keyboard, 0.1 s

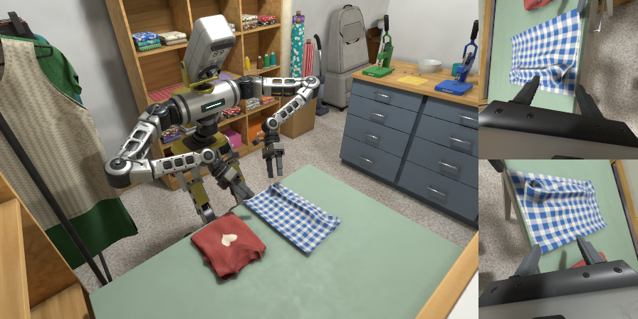R -19 683 748, 68 69 -25, 40 -63 -67, 70. L 101 684 864, 3 72 -69, -39 65 66, 70. Base. Camera 1523, -4 57 82, 100 7 0

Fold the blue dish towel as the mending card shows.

R> a3 w2 k1 L> w1
